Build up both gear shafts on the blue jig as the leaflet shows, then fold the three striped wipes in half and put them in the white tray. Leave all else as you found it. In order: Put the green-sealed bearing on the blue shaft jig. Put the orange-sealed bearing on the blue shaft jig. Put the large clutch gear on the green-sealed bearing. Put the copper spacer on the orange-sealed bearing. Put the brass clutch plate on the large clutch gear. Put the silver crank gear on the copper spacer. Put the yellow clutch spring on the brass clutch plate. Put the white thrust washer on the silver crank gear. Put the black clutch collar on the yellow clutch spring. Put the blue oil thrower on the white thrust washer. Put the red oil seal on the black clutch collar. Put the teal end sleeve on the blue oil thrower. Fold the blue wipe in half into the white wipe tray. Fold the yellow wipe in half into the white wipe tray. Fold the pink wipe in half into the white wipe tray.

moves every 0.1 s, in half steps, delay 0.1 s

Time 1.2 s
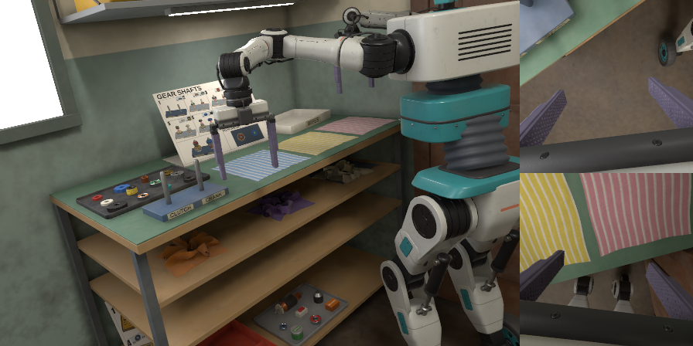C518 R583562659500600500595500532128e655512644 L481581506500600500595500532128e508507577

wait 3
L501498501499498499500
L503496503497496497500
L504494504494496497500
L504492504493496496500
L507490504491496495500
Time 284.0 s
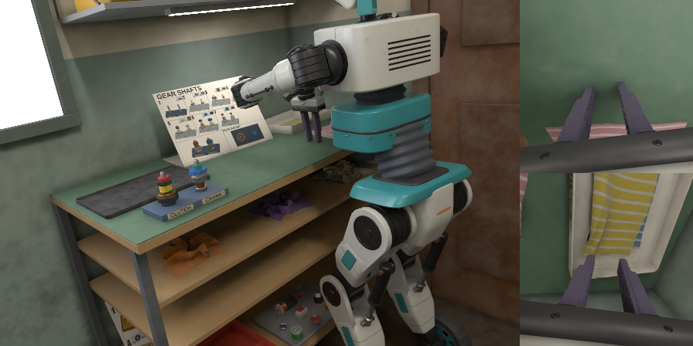C518 R550581739480592535429462559036e619509665 L535604643507600506433500574036e481541583

L469496471493500507500
L469496471493500507500
L467498471493500507500
L468502470495500506500
L468504470496500504500
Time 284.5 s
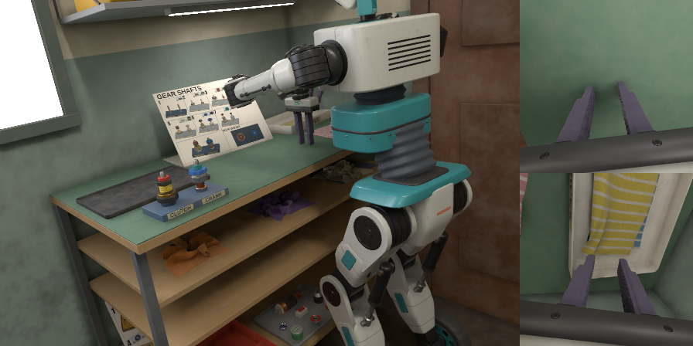C518 R550581739480592535429462559036e619509665 L527603635501600501433500574036e476539579

L469504471497500503500
L469504471
L472504474
L480500481
L487496488
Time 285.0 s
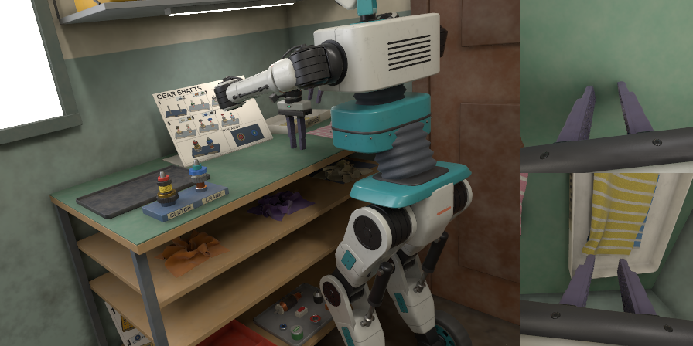C518 R550581739480592535429462559036e619509665 L519604628500600500433500574036e469539572

L493496493
L496498496
hold
hold
hold
L506488505
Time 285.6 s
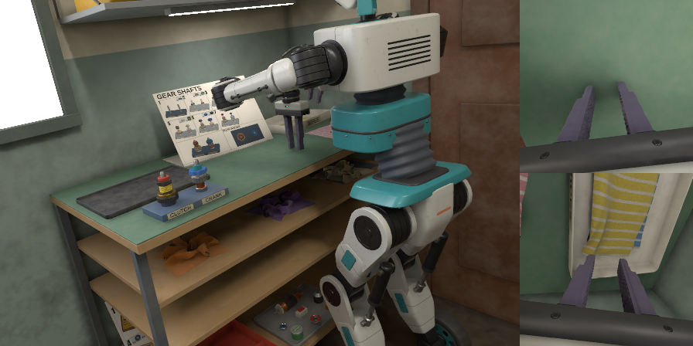C518 R551581739480592535429462559036e619509665 L518604627500600500433500574036e468539571

L515476514500502500500
L526470525
L535472533500502500500
L542482537500504500500
L545492540
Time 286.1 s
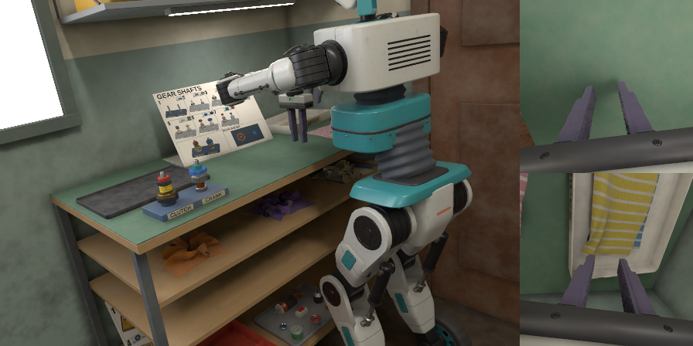C518 R550581739481592535429462559036e619509665 L525597633500600500434500576036e475535580

L548498542500502500500
L547500544501502499500
L547500544501502499500
L545498542
L548498542501504501500
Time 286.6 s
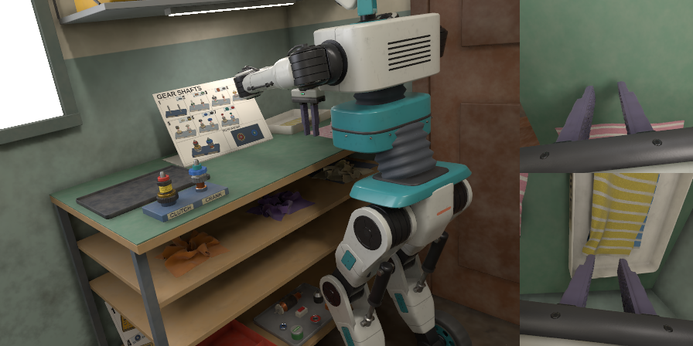C518 R550581739481592535429462559036e619509665 L538597645500600499436501577036e490534590

L548500542
L548502542501502499500
L545504542501502499500
L539510537
L529516527
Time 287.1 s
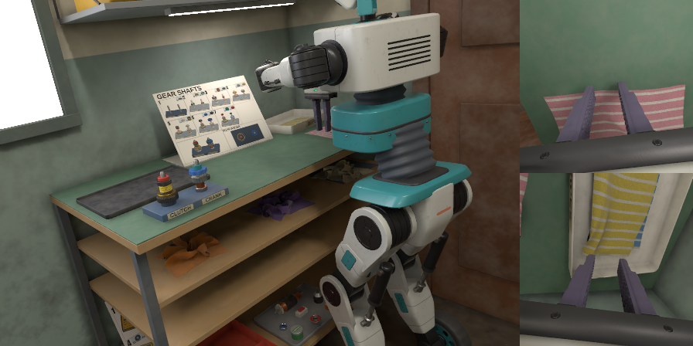C518 R550581739481592535429462559036e619509665 L551597657500600499438501578036e508532597

L515512514
hold
hold
hold
hold
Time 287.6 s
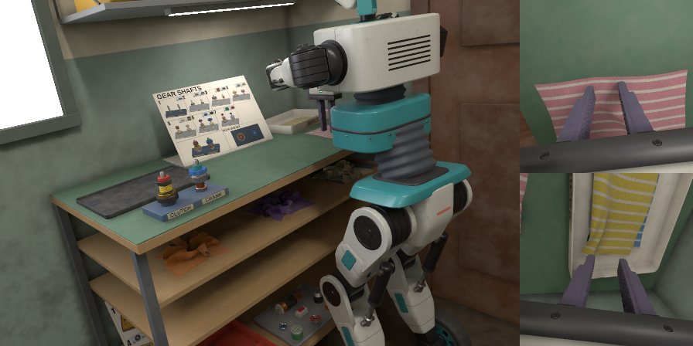C518 R550581739480592535429462559036e619509665 L553599659500600500438500578036e511533598

L502504504505500494500
L503506506510502490500
L503508506508500491500
L506506505505500494500
L506504503
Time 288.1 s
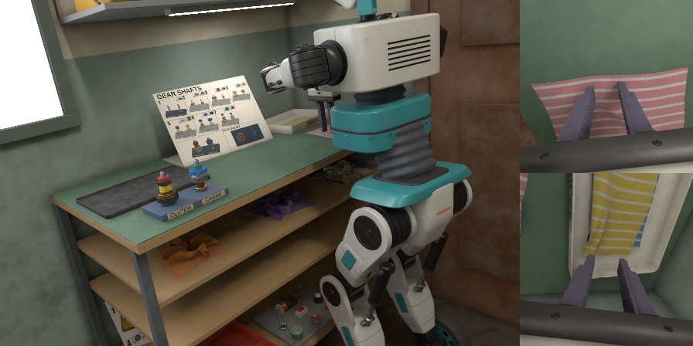C518 R550581739480592535429462559036e619509665 L554601660506600505438500579036e506535596

L501502501
hold
hold
L500506500499500499500
L500510500
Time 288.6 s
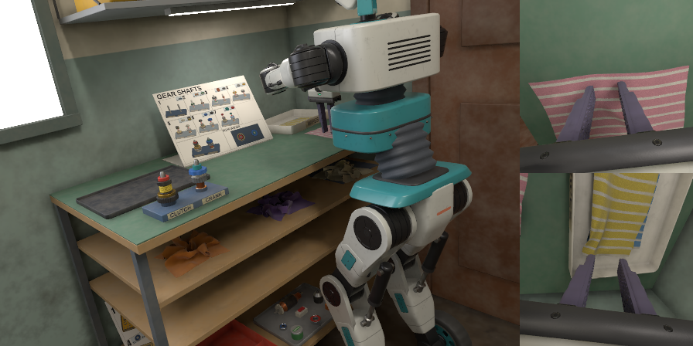C518 R551581739480592535429462559036e619509665 L555601661507600505438500579036e506535596

L500510500
L500508500
L500506500
hold
hold
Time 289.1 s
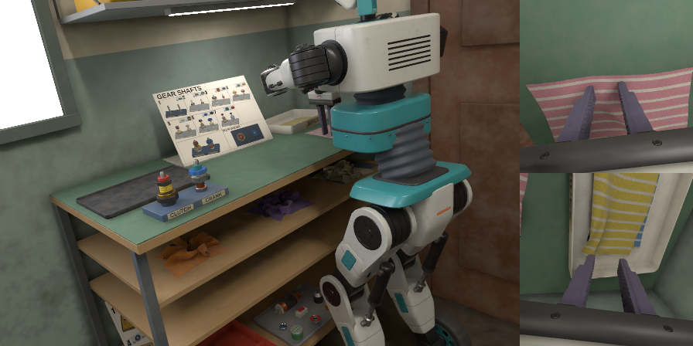C518 R550581739480592535429462559036e619509665 L555603661507600505439500579036e506536596

hold
L500502500
L500504500
L500506500
hold
L500506500500500500490
L500506500500500500490
L500506500500500500490
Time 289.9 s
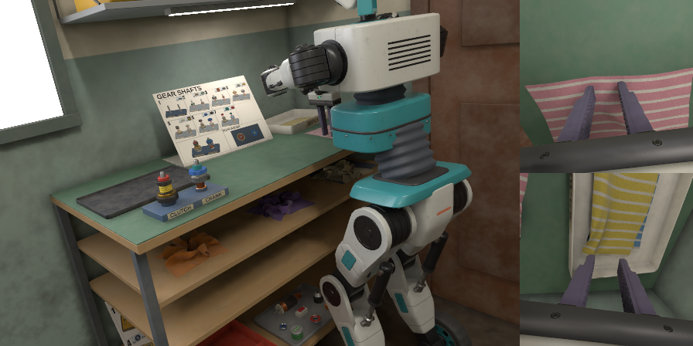C518 R550581739480592535429462559036e619509665 L555604661507600505439500579036e506536596

hold
hold
hold
L500504500499498499493
hold
R500500500 L501506499500500500500
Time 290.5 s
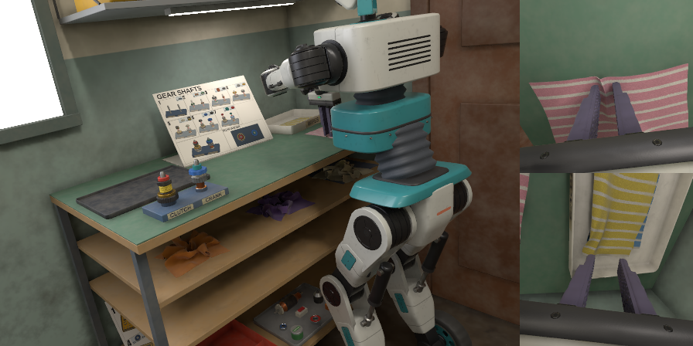C518 R550581739480592535429462559036e619509665 L555604661507600505438501578020e506536596

hold
L501506499500500500490
L501506499499500499490
L500506500
hold
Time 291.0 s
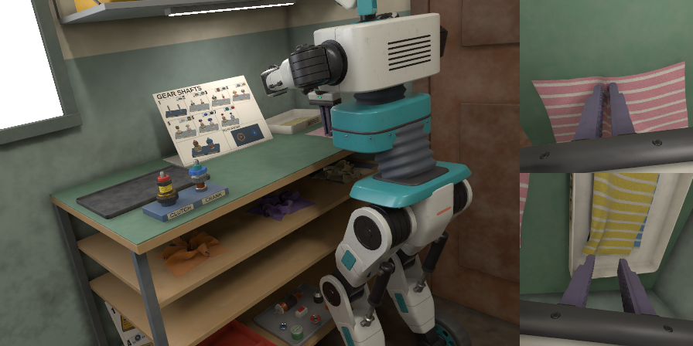C518 R551581739480592535429462559036e619509665 L555604661507600505438500579010e506536596

L500506500500500500495
L500506500500500500495
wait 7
L499508501
hold
L499506501
hold
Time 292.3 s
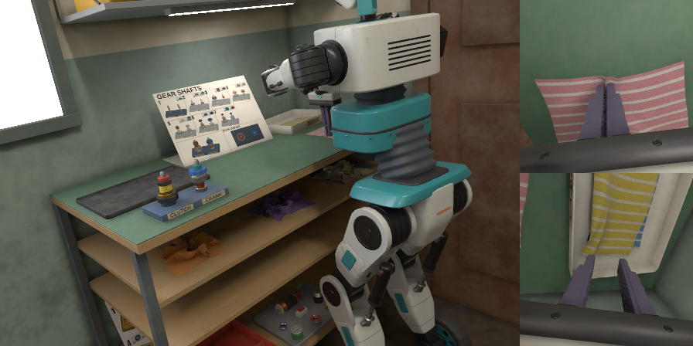C518 R551580739480592535429462559036e619509665 L555604661507600505438500579003e507536596

hold
hold
hold
L499508501
hold
L499506501
hold
hold
hold
hold
L499508501
hold
L499506501
hold
hold
hold
hold
L499508501
hold
L499506501
hold
hold
hold
hold
L499508501
hold
L499506501
hold
hold
hold
hold
L499508501
hold
hold
L499506501
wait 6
R498502496 L496506499
R498502487499502499500 L493504496
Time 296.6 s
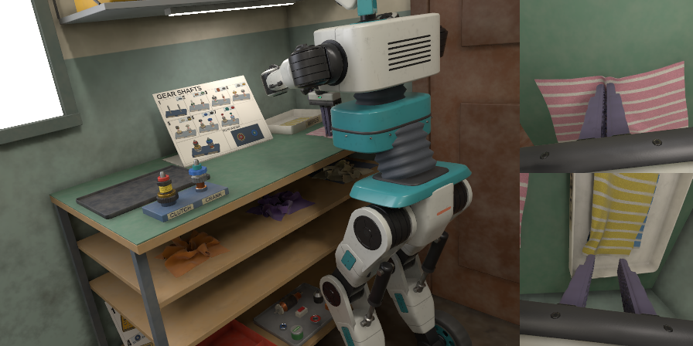C518 R550581738480592535429462559036e619509665 L555604661507600505438500579003e506536596

R497502480 L486500492
R495504473497502497500 L478498488
R493504463496502496500 L475496485
R492504456496502496500 L474494481
R494506453493504496500 L471496478500500503500
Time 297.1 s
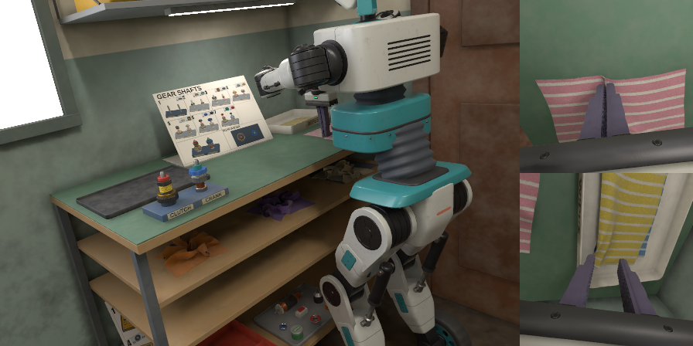C518 R549582730484593533429466562036e620506665 L549603657507600505438500579003e499537594

R496506452493504496500 L470498477499498504500
R496506449493502496500 L470500477
R496506449490502496500 L470500477497500500500
R493506449490504496500 L470502477497500500500
R493506449493504496500 L470500477499498501500
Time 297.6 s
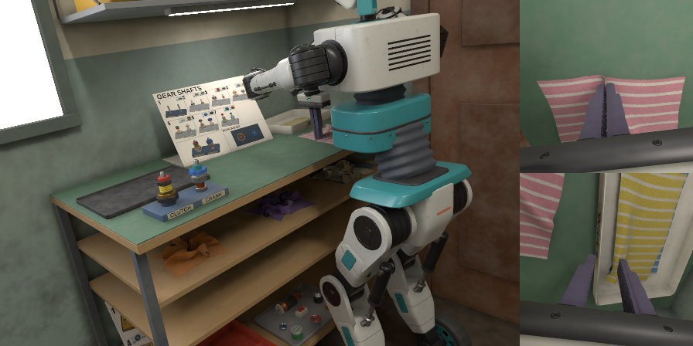C518 R547583716488596526430474566036e621503664 L541603651505600504437500578003e490537590

R496506449493502496500 L470500477497498503500
R496506449493502496500 L470500477
R494506451491504497500 L470500477
R493506449491504497500 L470500477499498501500
R493506449493502496500e490488496 L470502477
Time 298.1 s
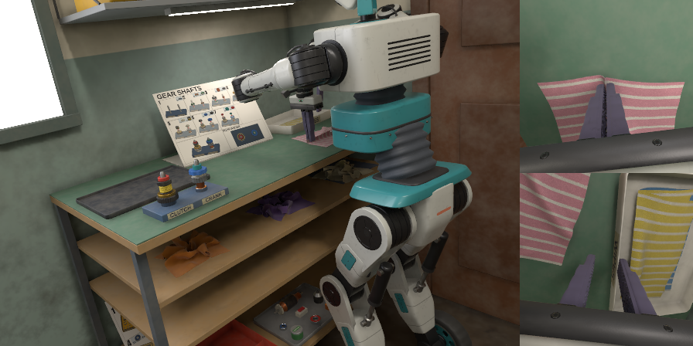C518 R546585702492598520432480570036e620502664 L532603644503600503436500577003e482537584

R494506448491502495500 L470502477499500501500
R496506449491504495500 L470500477496500502500
R497508451490504496500 L471500475
R498510449490502496500 L472500477499498501500
R498510449493502496500 L471500478499498501500
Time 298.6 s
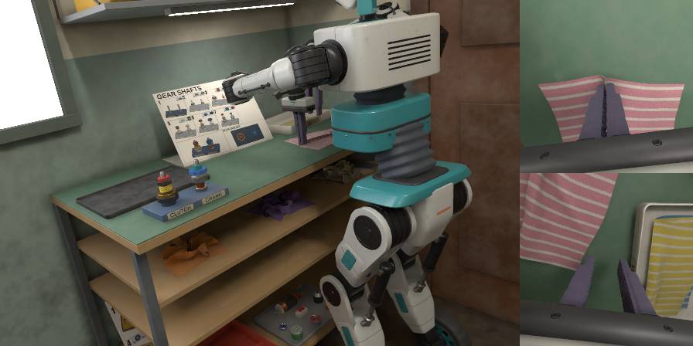C518 R545587688497599512433489573036e618500663 L524603638502600502436500577003e475537579

R500512450494502497500 L472500480
R504514452493502499500 L474500481499500501500
R507516452493502499500 L477502481
R506516453493500499500 L478502482499498501500
R507516455494500500500 L478502482
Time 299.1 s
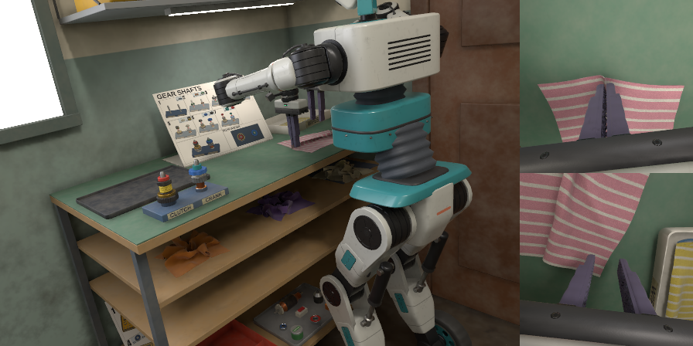C518 R546591674499600506434495575036e618500663 L517603632501600501435500576003e469536573

R510518454494502500500 L480500484
R510518457494502497500 L481500485
R507518460494500497500 L483500486499498501500
R507514466494500500500 L484500488
R508512474e501496499 L488500492
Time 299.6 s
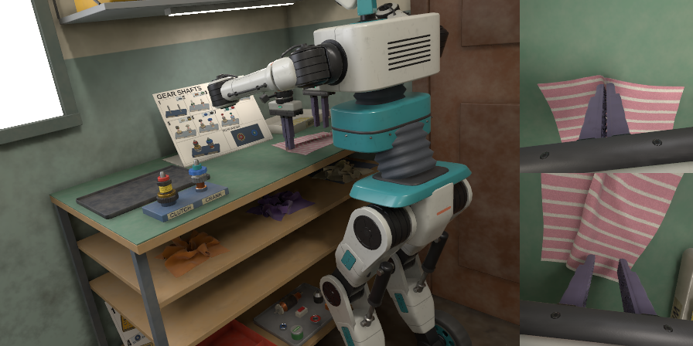C518 R548595662500600502434498575036e619501663 L512603628501600500434500575003e466536569

R505508483497500500500 L491500495
R502504489 L496500496
R500502494499500499500 L499500499
hold
hold
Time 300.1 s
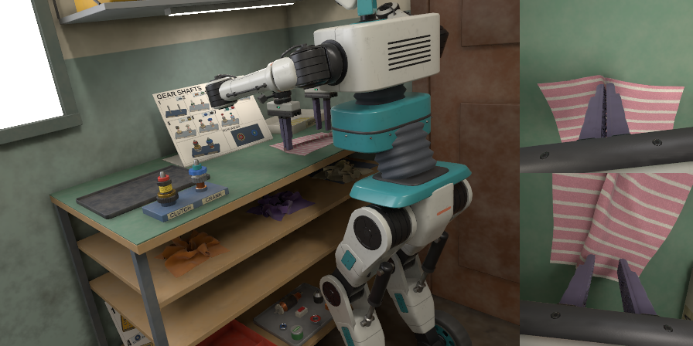C518 R549597660500600500435500576036e618500663 L511603627500600500434500575003e465536567

hold
R499502507500504500500
R498504514500510500500
R498508520500516500500
R496512521500520500500
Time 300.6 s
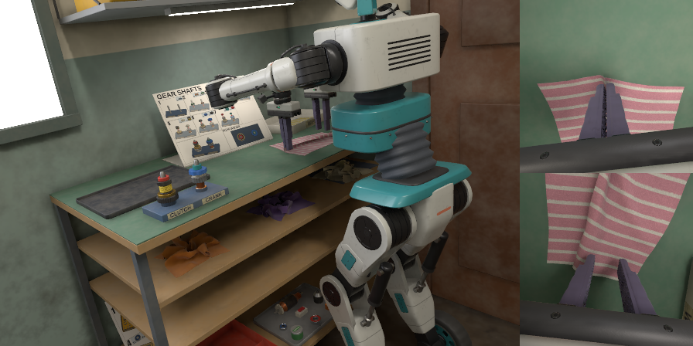C518 R549598662500600500440500580036e618501663 L511603627500600500434500575003e465536568

R495512523500520500500
R496512521500520500500
R498516514500514500500
R499520507
R500518503501502501500
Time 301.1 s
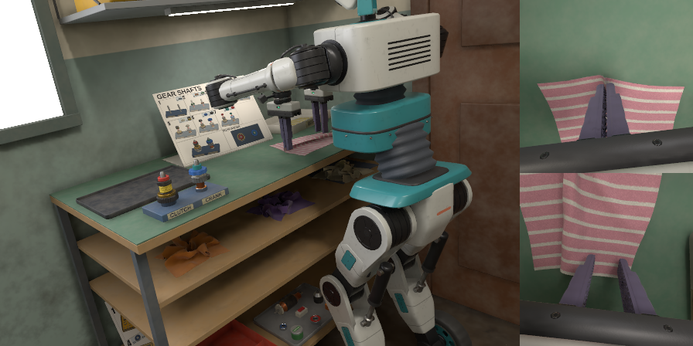C518 R548602667500600500452501588036e616504664 L511603627500600500434500575003e465536568

R499510501
R500504500
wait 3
R500500500
R500504500
R500506500
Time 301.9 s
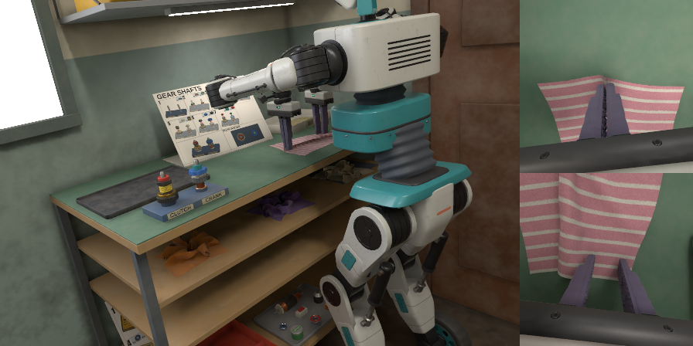C518 R548603667500600500452499588036e616505664 L511603627500600500434500575003e465536568

R500506500
R500506500
hold
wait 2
R497506503500498500500
R495508506500496500500
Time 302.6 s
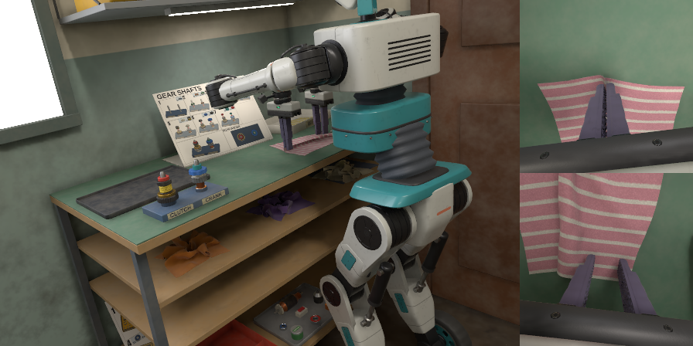C518 R548604667500600500452500588036e616505664 L511603627500600500434500575003e465536568

R489506509500492500500 L501500499
R485506513500490500500
R482508513499488501500 L501502499
R482508513500488503500
R482508513501488501500 L501502499
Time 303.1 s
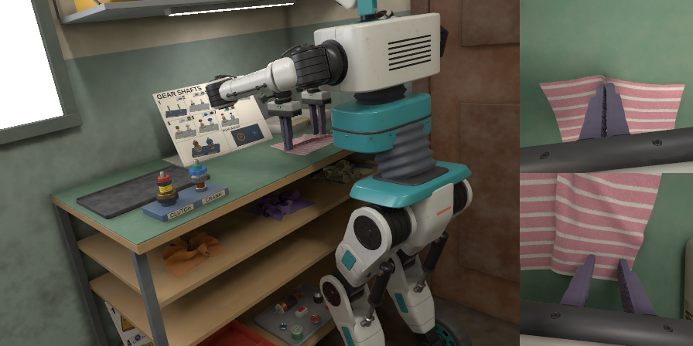C518 R545604669500600500445500583036e613507664 L512603627500600500434500575003e465536567

R481508515500488500500 L501500499
R479508513500488500500 L501500499
R479508513500488500500 L501500499
R478508512500486503500 L501502499
R479508511500486503500 L501502499
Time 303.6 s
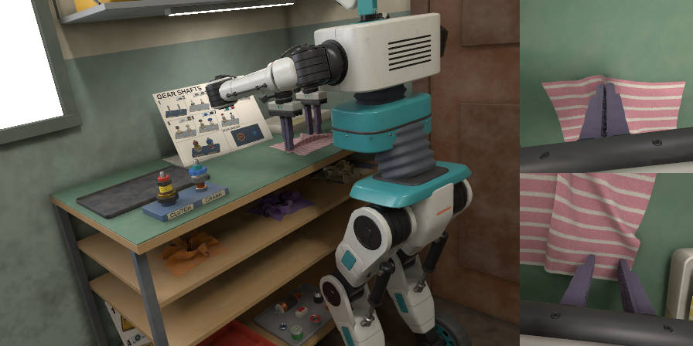C518 R540604672500600500435500576036e609509663 L512603626500600500434500575003e465536567

R479508511500488500500 L501500499
R478508509500488500500 L501500499
R478508509500488503500 L501502499
R478508509499488501500 L501502499
R479508508500488500500 L501500499
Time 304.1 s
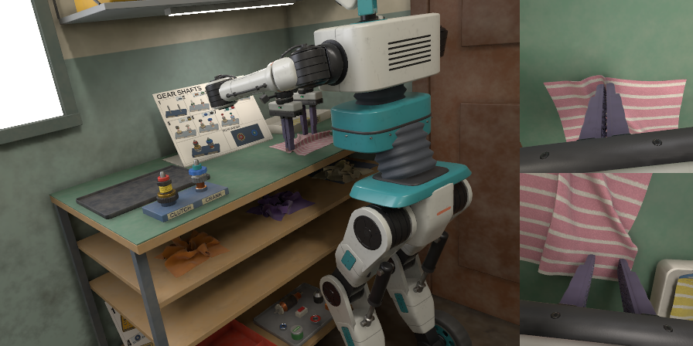C518 R535604675500600500427500569036e605511663 L513603625500600500434500575003e465537567

R480508506501488501500 L501500499
R485508505
R489508503499494501500
hold
hold
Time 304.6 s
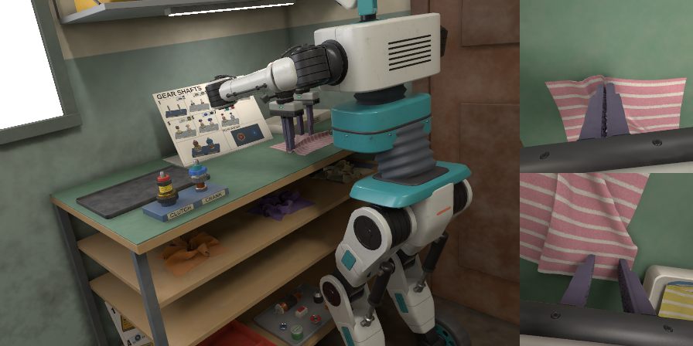C518 R533604676500600500423500564036e602512662 L513603625500600500434500575003e465537567

R494508500
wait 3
R494498500500500500500
R497486500500500500497
R500472500500502500500
R504464496
R512470487500506500500
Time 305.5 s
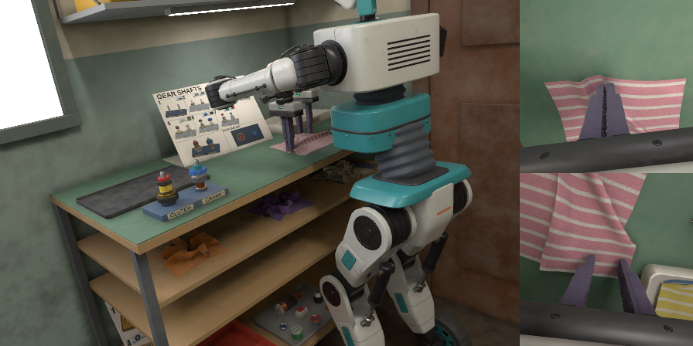C518 R532600676500600500424500565035e603509662 L513603625500600500434500575003e465537567

R522482480500510500500
R527492474500510500500
R527496471500508500500
R529500469500508500500
R530500471499510499503
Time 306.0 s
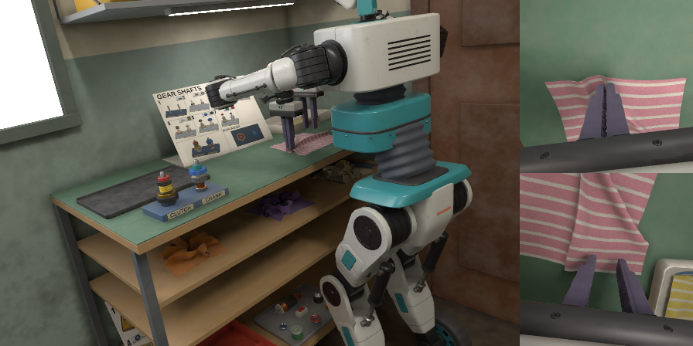C518 R539596669499600501429499571033e611504663 L513603625500600500434500575003e465537567

R530502471499512499500
R527504474500512500500
R521514478
R514522485
R507520493e497502500
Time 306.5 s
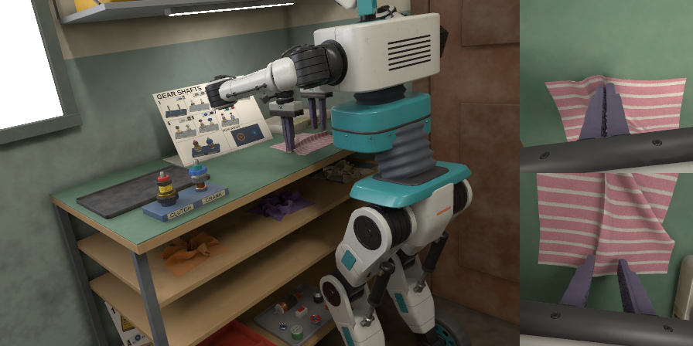C518 R546598662499600501435499576036e616503664 L513603625500600500434500575003e465537567

R501514499
R500508500
hold
R500500500
hold
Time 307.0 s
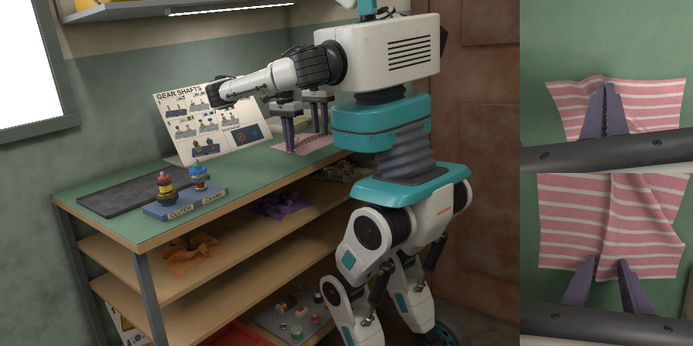C518 R546601662500600500435500576036e615503664 L513603625500600500434500575003e465537567

hold
R500502500499502499500
R503506500
R503510500
R501510499
R500508500
R500506500
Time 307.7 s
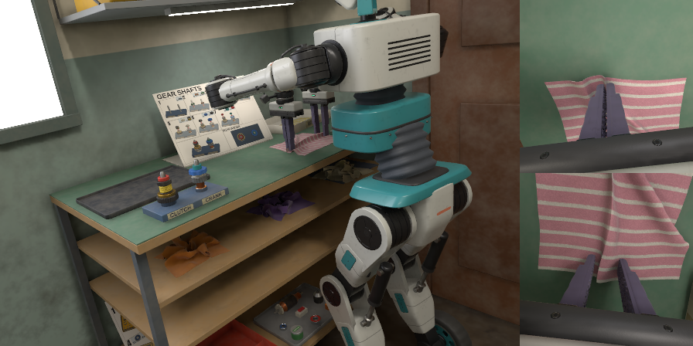C518 R547603661500600500436500577036e615504664 L513603625500600500434500575003e465537567

hold
hold
hold
R500502500
R500506500
R500508500
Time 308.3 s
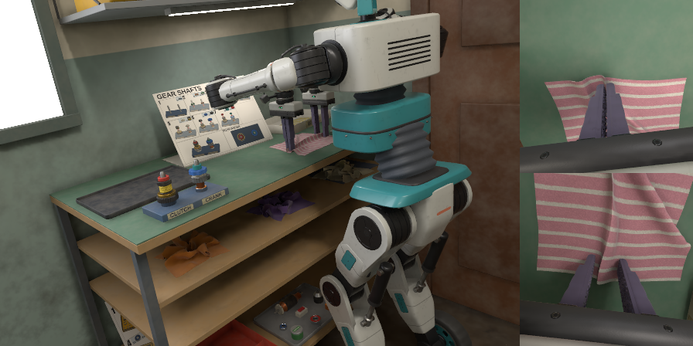C518 R547604661500600500436500577036e615505664 L513603625500600500434500575003e465537567

R500508500500500500497
R500508500500500500490
hold
hold
hold
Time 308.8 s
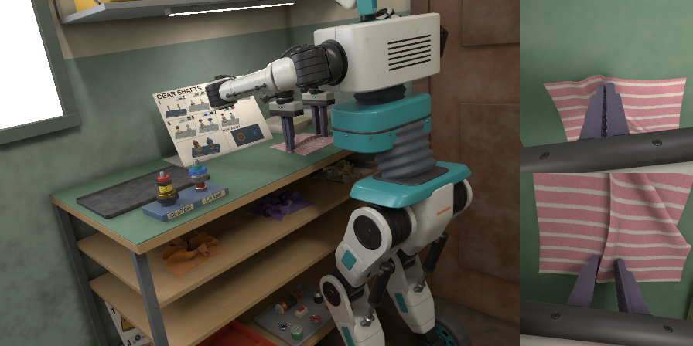C518 R547604661500600500436500577026e615505664 L513603625500600500434500575003e465537567

R501506501499500501490
R501506501499500501490
L500500500
hold
R501506499500500500493
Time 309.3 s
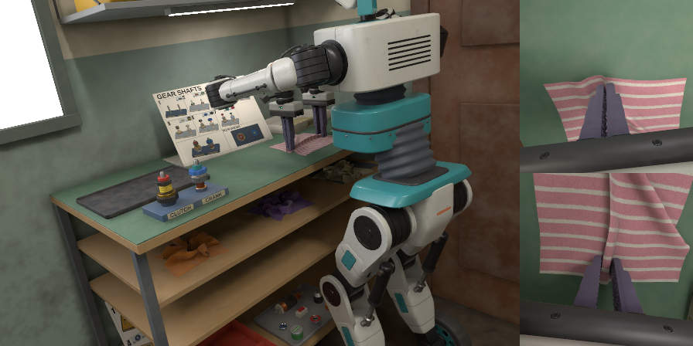C518 R547604661500600500436500577017e615505664 L513603625500600500434500575003e465537567

hold
hold
hold
R501506501499500499494
R501506501499500499494
hold
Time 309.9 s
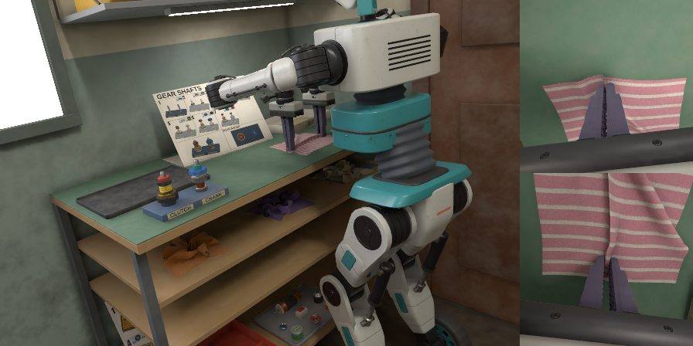C518 R547604661500600499436501577009e615505664 L513603625500600500434500575003e465537567

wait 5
R501500501500498500500 L499496501
R500492500 L499488501500498500500
R499482501500496500500 L497478503500496500500
R497470503500494500500 L497472503500496500500
R496460504500494500500 L496464504500496500500
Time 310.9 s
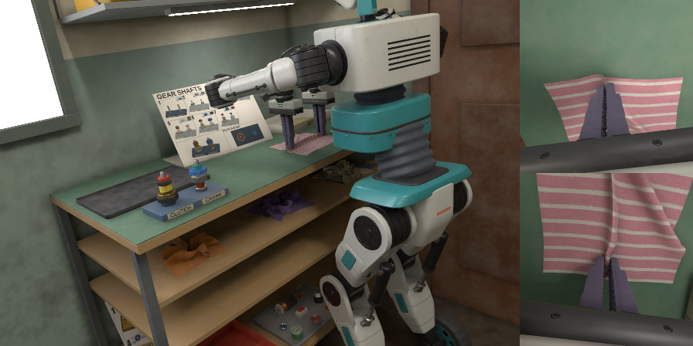C518 R547601662500600499434501575009e616503664 L513600625500600500433500574003e464535567

R496454504501494499500 L495458506499494501500
R496452504501492499500 L493452507499492501500
R495448506500492500500 L495452509500494500500
R493448510501494501500 L492452512501496501500
R493450513504496501500 L492452514503496503500
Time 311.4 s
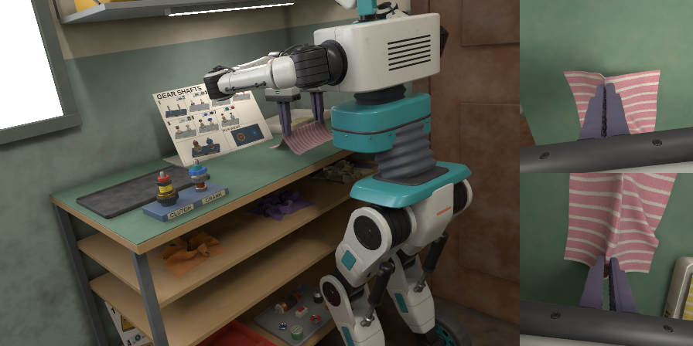C518 R545586664500600501429500570009e617498662 L511586628500600501429499570003e465528569

R491452516504498501500 L491450516504498501500
R489452517506498503500 L491450519507500501500
R489452517507500501500 L488452519506500503500
R489450520507500501500 L489452520506500503500
R489454520506500503500 L489454520506500503500
